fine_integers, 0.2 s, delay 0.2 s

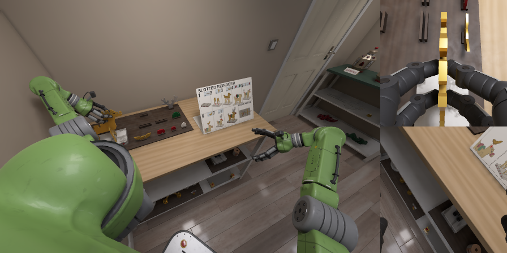R 623 -12 140, -9 78 -62, 89 34 29, 126, tips 18 -74 147, 18 74 147, -18 74 147, -18 -74 147. L 324 720 196, 47 -32 -82, -56 -83 0, 0, tips 19 7 146, 18 -9 146, -18 -9 146, -18 7 146. Base. Head 33 45. Camera 102 47 679, 59 38 -71, 54 -84 0
62350,-1226,14044,-12430,-20956,-9355,12610,1842,-7383,14668,1842,7364,14674,-1842,7364,14674,-1842,-7364,14674,32406,72002,19550,27139,-8348,8477,0,1864,670,14581,1842,-887,14587,-1842,-868,14560,-1842,704,14572,0,0,0,5674,7862

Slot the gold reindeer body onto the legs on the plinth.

62353,-1228,14043,-12427,-20955,-9362,12610,1843,-7381,14668,1842,7362,14674,-1842,7362,14674,-1842,-7362,14674,32405,71971,18574,27154,-8360,8453,8,1862,-1438,13316,1842,2190,12690,-1842,2020,12861,-1842,-2252,12697,-6,-6,-2,5674,7862
